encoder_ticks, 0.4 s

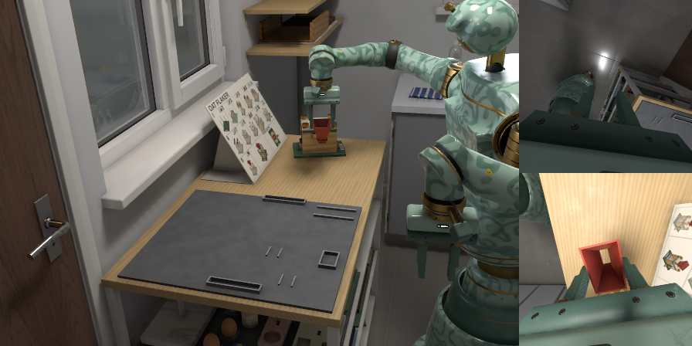R joints 111 67 -94 104 -123 117 90, 476 -368 187, -1 0 -100, 100 -3 -1, 57. L joints 106 100 -80 125 146 -131 -26, 322 459 208, -1 0 -100, 99 -17 -1, 38. Torso joints 265. Base. Camera 567 1229 772, 7 -90 -43, -100 -5 -5
3314,2815,980,3236,646,3375,3071,57,3259,3187,1138,3471,3710,559,1749,38,265,0,0,2048

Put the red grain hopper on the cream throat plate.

3363,2892,947,3112,603,3424,2815,47,3259,3187,1139,3471,3710,559,1750,38,265,0,0,2048
